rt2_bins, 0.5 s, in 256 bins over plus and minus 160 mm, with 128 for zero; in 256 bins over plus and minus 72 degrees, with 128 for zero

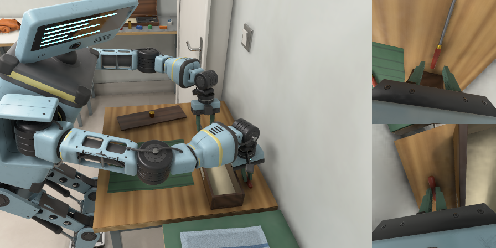R 722 -248 25, 20 0 -98, -98 -6 -20, 10. L 621 18 54, 1 -18 -98, 100 6 0, 44. Base. Camera 367 -944 787, 14 80 -59, 99 -15 3

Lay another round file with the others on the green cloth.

0 128 128 128 128 128 128 255 130 129 120 129 129 127 152 128 128 128
